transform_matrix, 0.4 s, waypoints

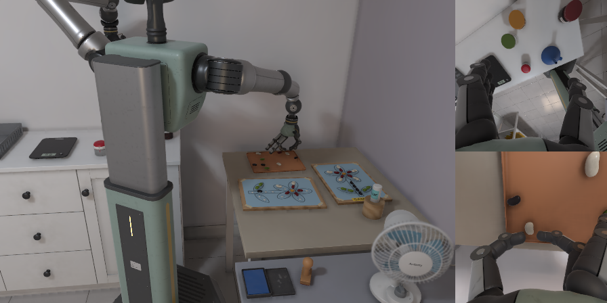R 658 -312 28, -3 3 -100, -69 72 4, 16, tips 0 -18 129, 23 103 129, 0 16 131, -23 102 129. L 341 443 427, 0 0 -100, 0 -100 0, 126, tips 0 76 145, 23 -74 147, 0 -74 147, -23 -74 147. Base. Camera -990 -733 839, 82 37 -44, 42 -91 1
right matrix: -0.724 -0.689 -0.031 0.658 -0.690 0.723 0.029 -0.312 0.002 0.042 -0.999 0.028; gripper: 0.016; thumb: 0.000 -0.018 0.129; index: 0.023 0.103 0.129; middle: 0.000 0.016 0.131; ring: -0.023 0.102 0.129
left matrix: 1.000 0.000 -0.003 0.341 0.000 -1.000 -0.002 0.443 -0.003 0.002 -1.000 0.427; gripper: 0.126; thumb: 0.000 0.076 0.145; index: 0.023 -0.074 0.147; middle: 0.000 -0.074 0.147; ring: -0.023 -0.074 0.147
base: 0.000 0.000 0.000

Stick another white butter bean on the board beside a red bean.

right matrix: -0.724 -0.690 -0.031 0.660 -0.690 0.723 0.029 -0.312 0.002 0.042 -0.999 0.015; thumb: 0.000 -0.018 0.128; index: 0.023 0.102 0.129; middle: 0.000 0.016 0.130
left matrix: 1.000 0.000 -0.002 0.341 0.000 -1.000 -0.002 0.444 -0.002 0.002 -1.000 0.427
